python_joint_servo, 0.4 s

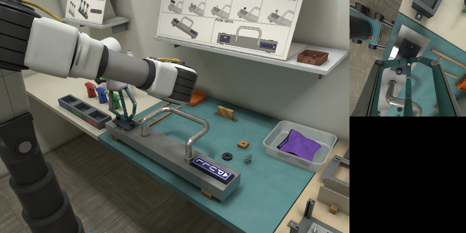R joints 59 20 -90 118 55 -96 102, 415 52 93, 7 -2 -100, 99 -10 7, 6, tips 0 -8 200, 10 4 199, -6 7 199. Torso joints 453. Base. Camera -146 -763 672, 61 59 -52, 66 -75 -8
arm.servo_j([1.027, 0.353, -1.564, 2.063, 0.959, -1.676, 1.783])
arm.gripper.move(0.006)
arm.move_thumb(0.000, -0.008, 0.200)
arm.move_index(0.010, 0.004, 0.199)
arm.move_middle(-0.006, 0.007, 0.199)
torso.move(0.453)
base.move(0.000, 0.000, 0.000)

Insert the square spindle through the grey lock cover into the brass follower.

arm.servo_j([1.024, 0.353, -1.567, 2.058, 0.954, -1.671, 1.781])
arm.gripper.move(0.000)
arm.move_thumb(0.000, -0.009, 0.200)
arm.move_index(-0.001, 0.004, 0.196)
arm.move_middle(0.004, 0.004, 0.195)
